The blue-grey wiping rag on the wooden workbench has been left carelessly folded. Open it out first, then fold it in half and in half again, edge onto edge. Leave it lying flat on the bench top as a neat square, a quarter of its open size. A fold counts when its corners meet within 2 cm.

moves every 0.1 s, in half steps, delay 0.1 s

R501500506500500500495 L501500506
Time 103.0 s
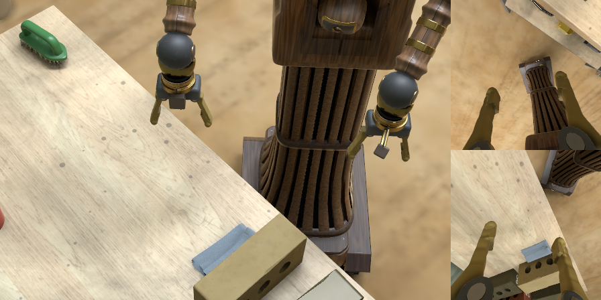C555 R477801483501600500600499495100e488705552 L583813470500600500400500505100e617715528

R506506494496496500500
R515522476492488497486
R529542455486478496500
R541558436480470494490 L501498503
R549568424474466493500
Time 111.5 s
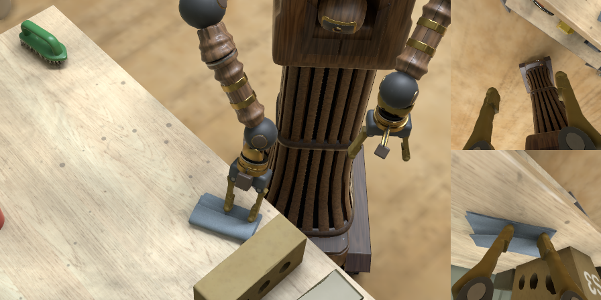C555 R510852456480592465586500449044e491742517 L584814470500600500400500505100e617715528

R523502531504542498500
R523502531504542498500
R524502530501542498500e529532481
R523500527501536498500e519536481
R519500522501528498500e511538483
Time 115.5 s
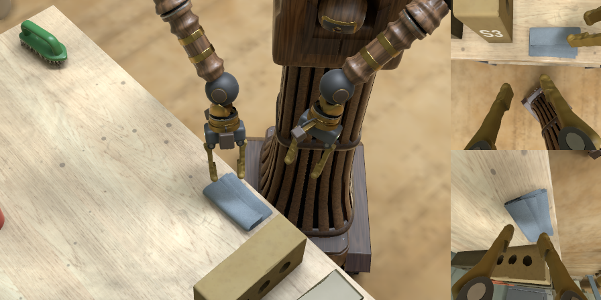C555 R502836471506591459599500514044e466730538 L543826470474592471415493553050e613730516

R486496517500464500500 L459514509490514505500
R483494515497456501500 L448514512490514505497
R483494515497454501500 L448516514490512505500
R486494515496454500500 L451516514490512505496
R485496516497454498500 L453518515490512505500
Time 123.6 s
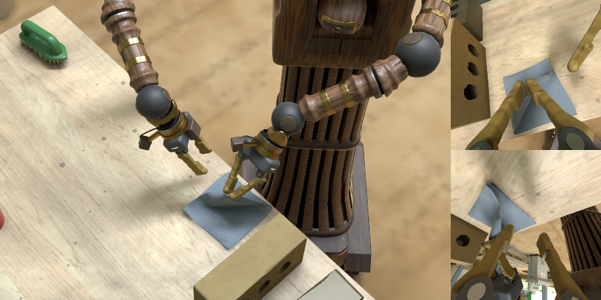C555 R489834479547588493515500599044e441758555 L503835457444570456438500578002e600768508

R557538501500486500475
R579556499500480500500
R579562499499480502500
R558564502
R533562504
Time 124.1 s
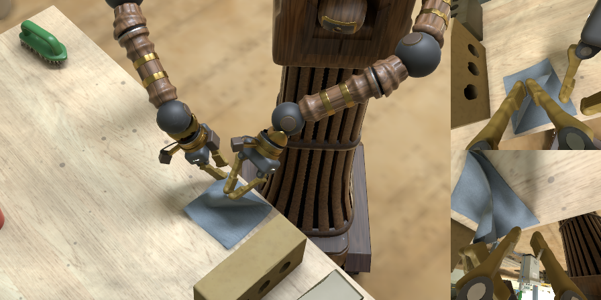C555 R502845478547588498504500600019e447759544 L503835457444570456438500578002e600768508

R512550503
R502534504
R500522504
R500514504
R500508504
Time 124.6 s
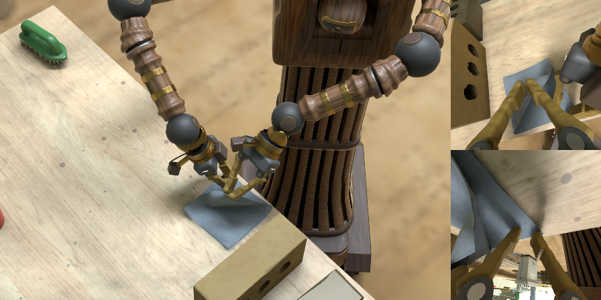C555 R504852478547588498504500600019e449762540 L503835457444570456438500578002e600768508

hold
hold
R500506504500500500491
R500506504500500500491
R500508504500500500491
R498508503499500502495
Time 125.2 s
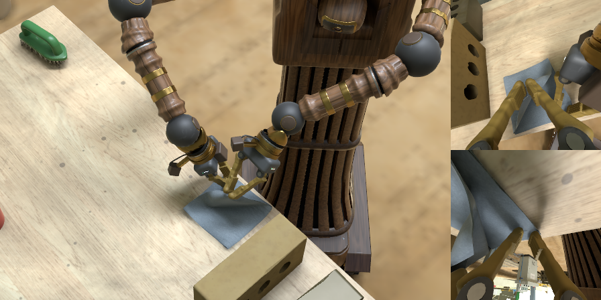C555 R504853478547588498504500600010e449763540 L503835457444570456438500578002e600768508

R497506505499500502495
R498504503500502500495
R496494500500500500500
R493482493
R489464481
R487450473e521506471
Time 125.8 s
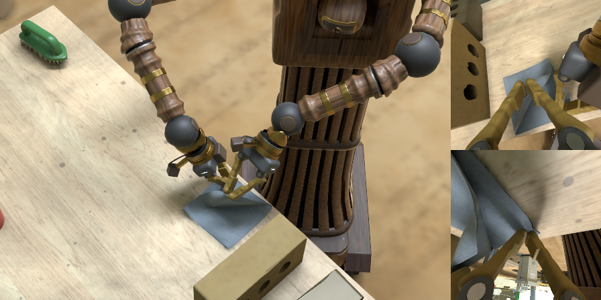C555 R503851476547588499503500600000e449762540 L503835457444570456438500578002e600768508

R488458478
hold
R496492500
hold
hold
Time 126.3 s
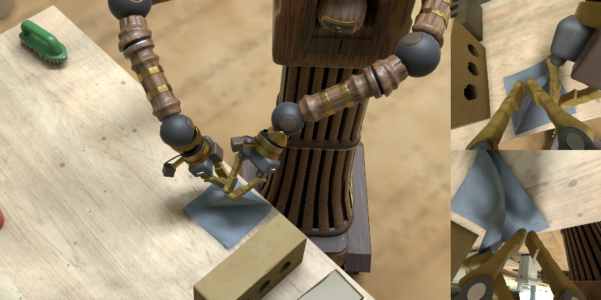C555 R501846473547588498503500600000e449761540 L503835457444570456438500578002e600768508

hold
R505496518499500494525
R511498528499500490500
R509512530
R505530522
R502536511
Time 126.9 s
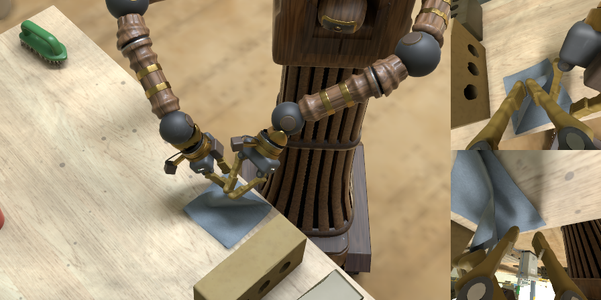C555 R503848476551586498503500600026e447763542 L503835457444570456438500579002e600768508

R500532507
R500522504
R498516506
hold
R500506504
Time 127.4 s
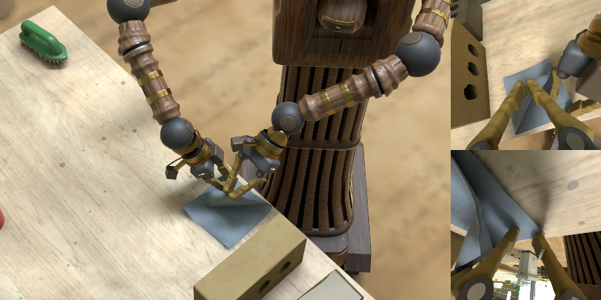C555 R503852477552586498503500600025e448765541 L503835457444570456438500578002e600768508

hold
hold
R501506506500502500490
R501508506500502500490
R500508504500500500490
R497508505499500502492
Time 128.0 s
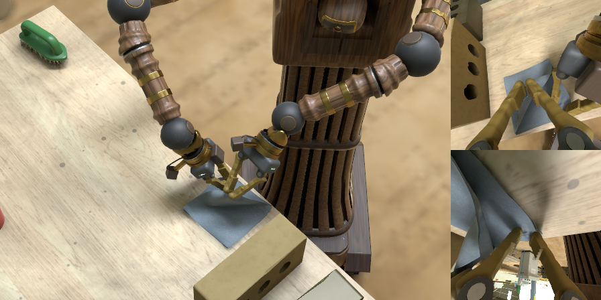C555 R503853477552585498504500600012e448765541 L503835457444570456438500578002e600768508

R498508503499500502494
R498504503
R497496501500500500495
R493484496
R491470485
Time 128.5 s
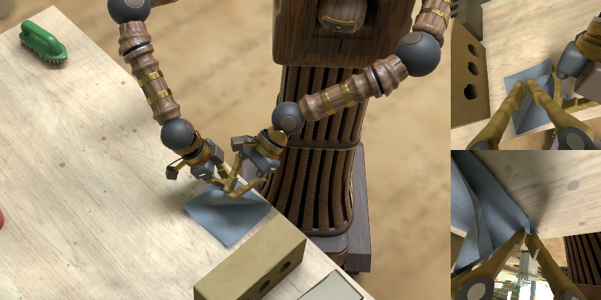C555 R503852476552586499504500600000e448765541 L503835457444570456438500578002e600768508

R488460478
R492466483
hold
hold
hold
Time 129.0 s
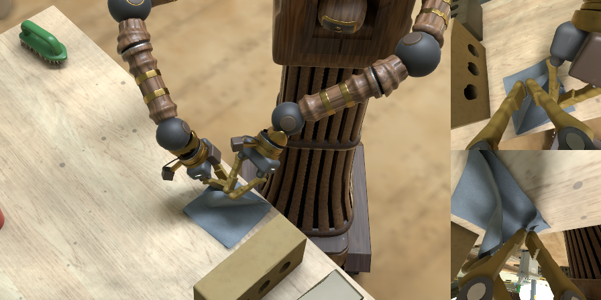C555 R501847473552585498504500600000e449764540 L503835457444570456438500579002e600768508

R500498504499500502500
hold
hold
hold
hold
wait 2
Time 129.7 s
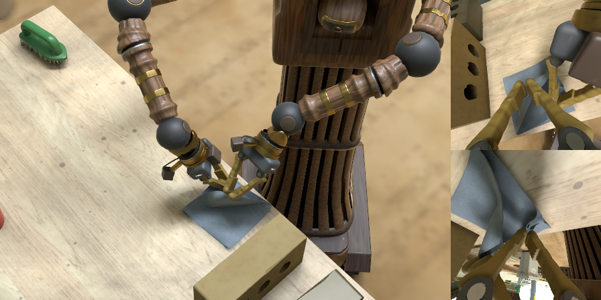C555 R501847473552586498503500600000e449763540 L503835457444570456438500578002e600768508

hold
hold
hold
hold
hold
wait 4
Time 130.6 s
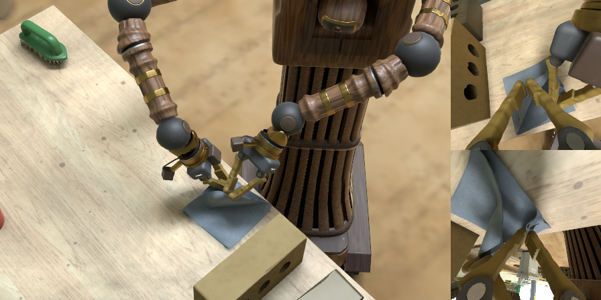C555 R501847473552586498503500600000e449763540 L503835457444570456438500578002e600768508

hold
hold
hold
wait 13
R498506506
R498514506
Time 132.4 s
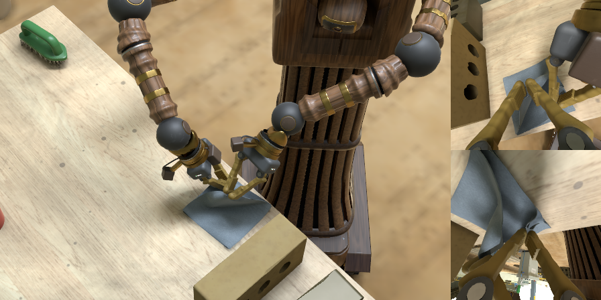C555 R501847473552586498503500600000e449763540 L503835457444570456438500578002e600768508

R500520504
R500520504500500500512
R500514504
R500506504500502500521
hold
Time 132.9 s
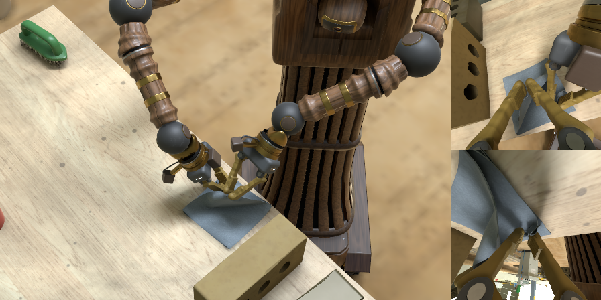C555 R501851473552585498503500600016e449765539 L503835457444570456438500578002e600768508

R500498504499500502500
hold
hold
hold
R493500507
R488504511500500500489
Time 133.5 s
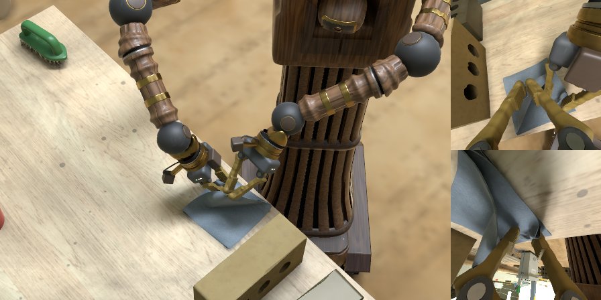C555 R501851473552586498503501600024e449765539 L503835457444570456438500578002e600768508

R488506511
R494504510502502501481
R498502506502500501500
hold
hold
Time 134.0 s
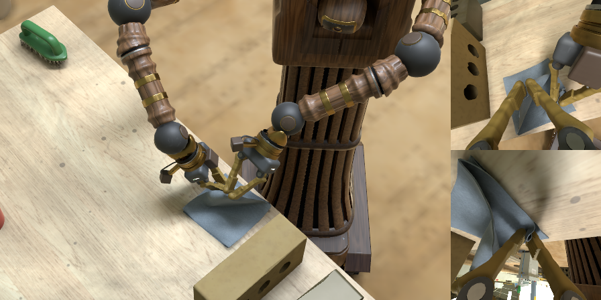C555 R500852474552586498504500600002e449766540 L503835457444570456438500578002e600768508

R498496503
R496490502
R496480500
R491466492
R487458487
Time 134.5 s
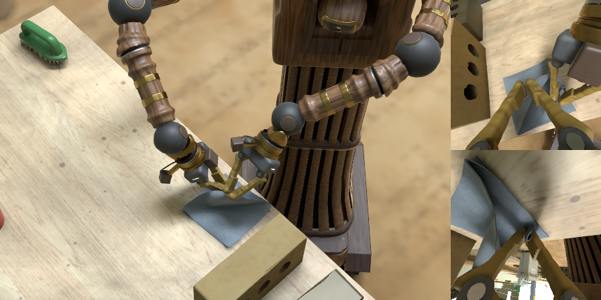C555 R499850473552586498503500600002e449765540 L503835457444570456438500578002e600768508

R489466488
R493480496
hold
hold
hold
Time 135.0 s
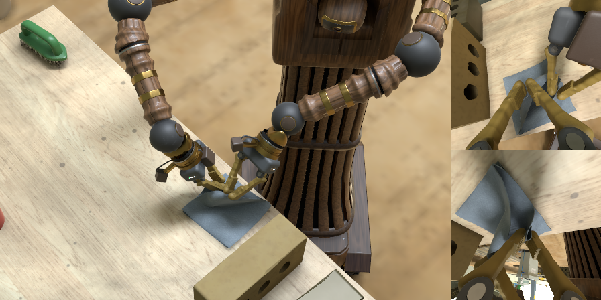C555 R498846471552586499503500600002e449763540 L503835457444570456438500578002e600768508

R495484492498510499500 L511488509
R491468480497520498500 L515478510499502502500
R485448464498532496500 L521466508498502503500
R481436455497540493500e512496484 L525458506
R478428448497544493500e514490485 L527454506498500503500
R478426448497546493500e515488484 L527452506495500504500
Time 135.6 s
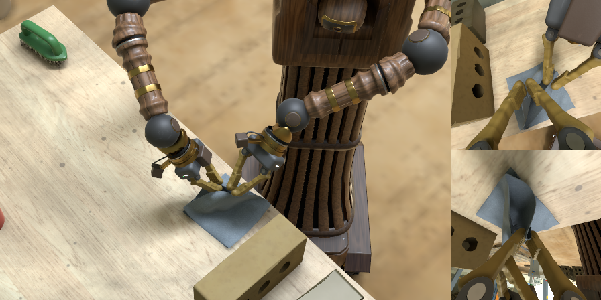C555 R496838464553584488522501598002e448760542 L506830457442568456439500579002e605763507

R480424447497546493500 L526452507
R478424445497548493500 L527452506497500505500
R478426445495548492500 L527454506498502503500
R478426445494548494500 L527454506497502505500
R480426447494546494500 L527452506e530496493
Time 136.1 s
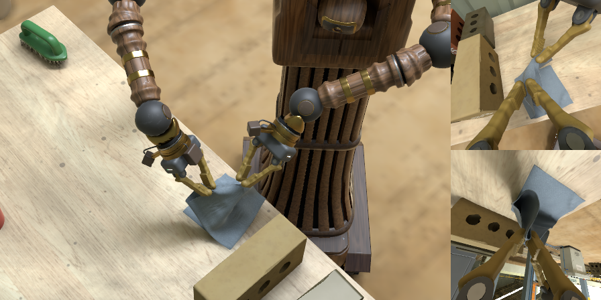C555 R491823451550581468553501585002e448754544 L511820456440565454439500579002e613756506

R481426445494546494500 L528448504497500505500e530496493
R484428443492546495500 L528448501498500503500
R486428441489546495500 L528446501498500503500
R487428442486546496500 L526444500496500502500
R490428441486546496500 L527444498496500502500
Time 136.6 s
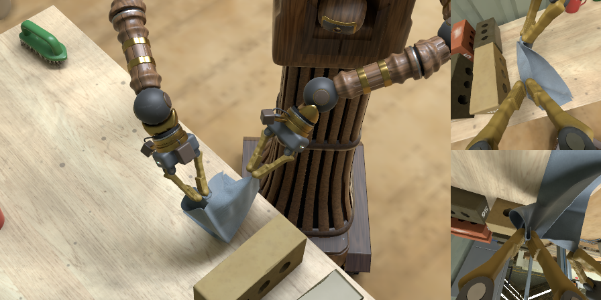C555 R488808438540576449578501563002e452745543 L516809455438563453439499580002e620750506

R491430440486546496500 L527444498498500503500
R491430440486546496500 L528442497498500503500
R492430438486546496500 L528440497498500503500
R493430441485546498500 L528438497496500502500
R493430441485546498500 L527440498496500502500e523500498
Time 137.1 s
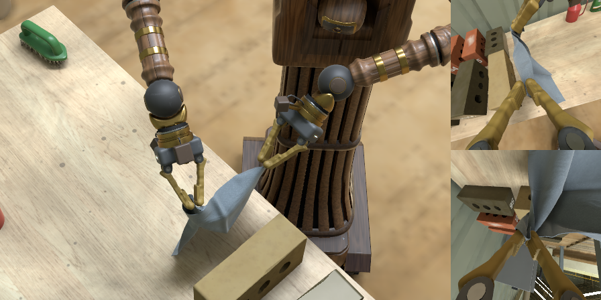C555 R485794425523570432594503534002e464733538 L521796453436560452439500580002e626742508

R494430439483546496500 L528440497498500503500
R494430439484546495500 L528440497498500503500
R494430442484544495500 L527442496498500503500
R496438450486540496500 L522448500498500503500
R498450463489532498500 L519458500498500503500
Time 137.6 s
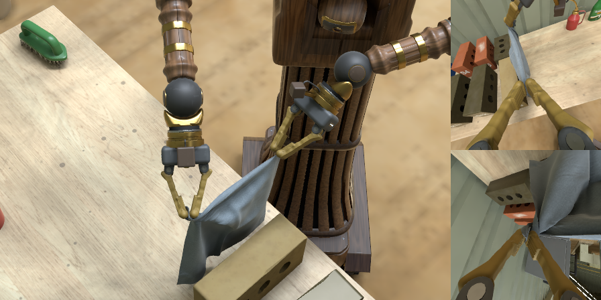C555 R483781411501562422600501502002e483724531 L527784451435557451440500580002e633738510

R501468479493520500500 L512472503
R500484493
hold
hold
hold
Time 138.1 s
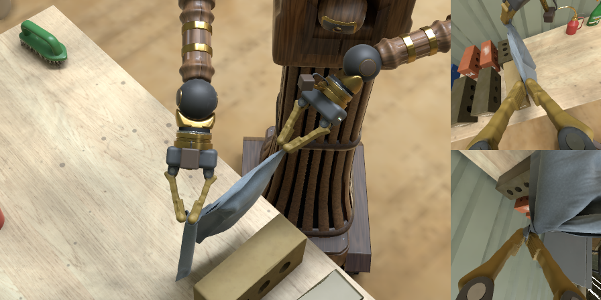C555 R483775406492559420600500490002e489723529 L528779450434556450440499580002e634737510

hold
hold
hold
R500498507499500502500
hold
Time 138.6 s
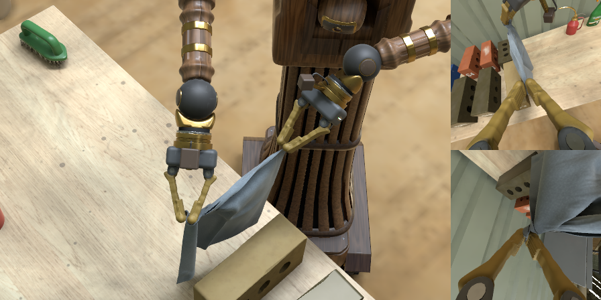C555 R483775406492559420600500490002e489723529 L528779450434556450440499580002e634737510

hold
hold
hold
hold
R501500506
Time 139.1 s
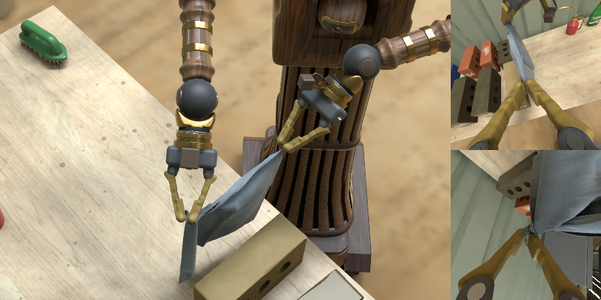C555 R483775406492559420599500490002e489723529 L528779450434556450440499580002e634737510

hold
hold
hold
hold
hold
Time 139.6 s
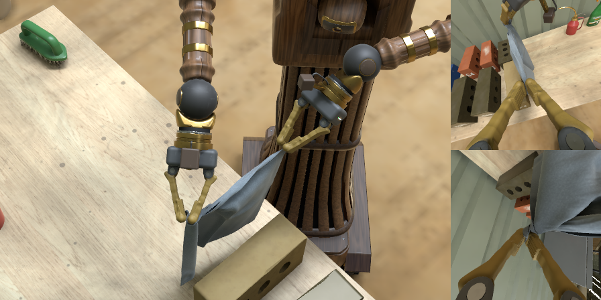C555 R483775406492559420599500490002e490723529 L528779450434556450440499580002e634737510

hold
hold
hold
hold
hold
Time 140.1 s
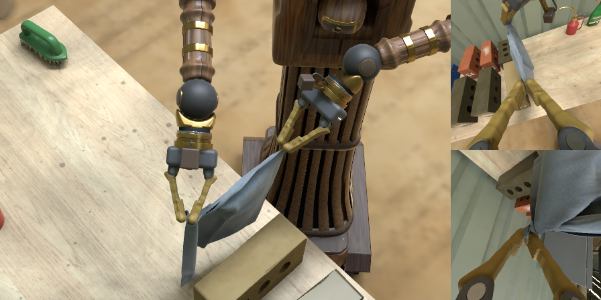C555 R483775406492559420599500490002e490723529 L528779450434556450440499580002e634737510

hold
hold
hold
hold
hold
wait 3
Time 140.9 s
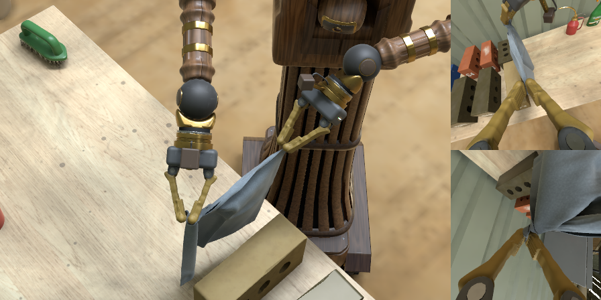C555 R483775406492559420599500490002e490723529 L528779450434556450440499580002e634737510

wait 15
R502500508499490521500
R506500509498478544500
R511500512502460570500e514532471
R516502512508448591500e509534470
R514502511512440603500e503538469
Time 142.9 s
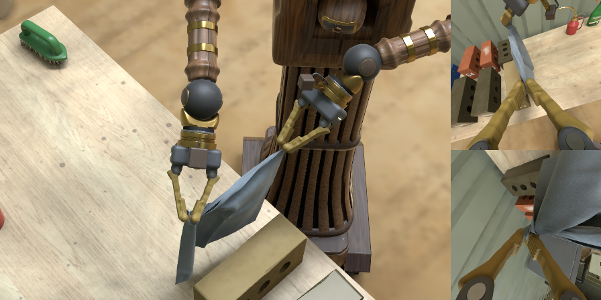C555 R485775407488557419595531508002e492721530 L528779450434556450440499580002e634737510

R511504512515436607500e502538468
R508504510516434608500
R507506512516434608500
R502508511518434609500
R502510511519436607500
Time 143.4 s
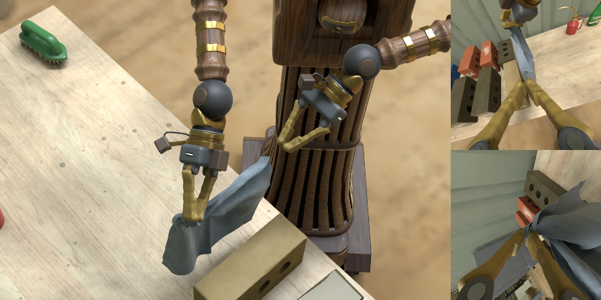C555 R486776407483555418535581547002e494721529 L528779450434556450440499580000e634736510

R504508512520436606500 L502502508498500499500
R504506512517446589500
R505504510509466556500
hold
L500500507
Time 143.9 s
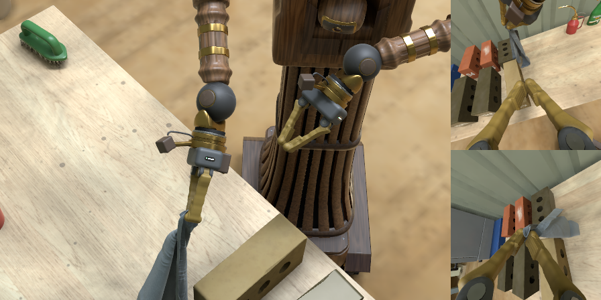C555 R485778408480554418473577557002e495721529 L529779450434556450440500580000e634736510

hold
hold
hold
hold
hold
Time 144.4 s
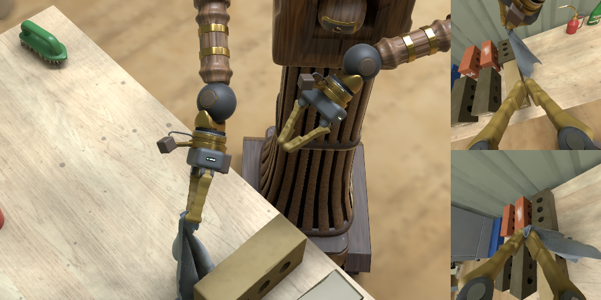C555 R485778408480554418473577557002e495721529 L529779450434556450440500580000e634736510

hold
hold
hold
hold
hold
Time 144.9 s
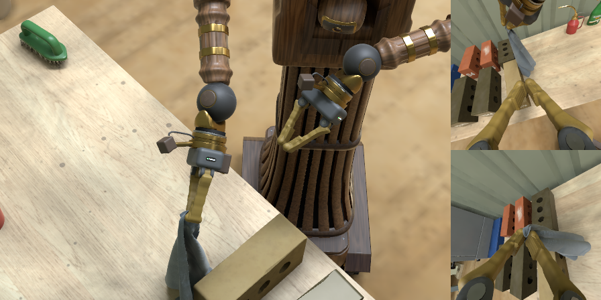C555 R485778408480554418473577557002e495721529 L529779450434556450440500580000e634736510

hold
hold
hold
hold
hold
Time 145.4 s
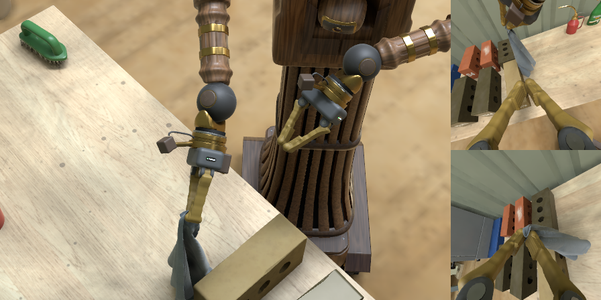C555 R485778408480554418473577557002e495721529 L528779450434556450440500580000e634736510

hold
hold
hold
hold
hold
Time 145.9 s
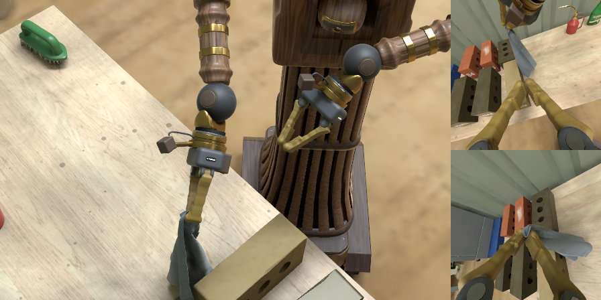C555 R485778408480554418473577557002e495721529 L529779450434556450440500580000e634736510

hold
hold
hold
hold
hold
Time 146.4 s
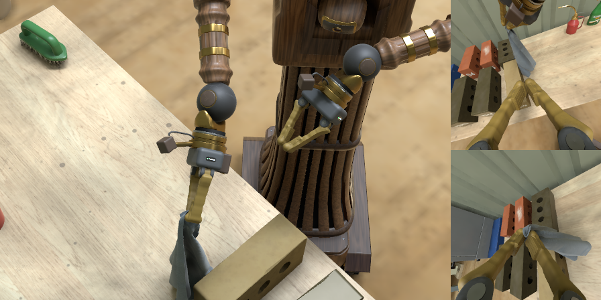C555 R485778408480554418473577557002e495721529 L529779450434556450440500580000e634736510

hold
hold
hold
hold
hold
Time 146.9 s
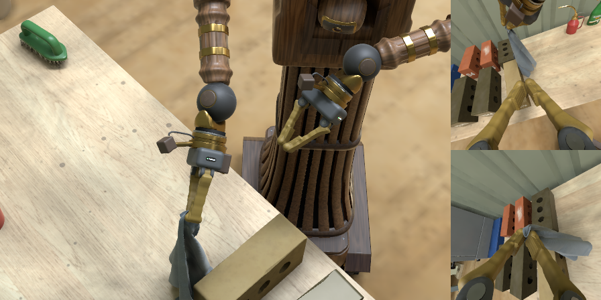C555 R485778408480554418473577557002e495721529 L529779450434556450440500580000e634736510

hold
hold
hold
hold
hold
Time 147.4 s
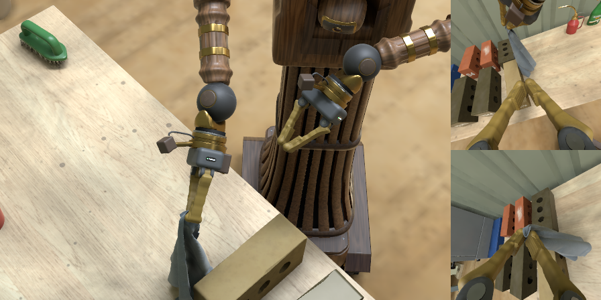C555 R485778408480554418473577557002e495721529 L529779450434556450440500580000e634736510

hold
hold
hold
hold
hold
